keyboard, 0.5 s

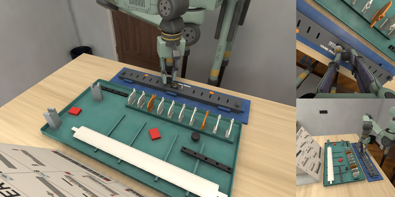R 68 401 568, 0 100 0, -99 0 -13, 24. Base. Camera 468, -2 67 74, 100 2 0

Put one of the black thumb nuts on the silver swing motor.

> e62 x4
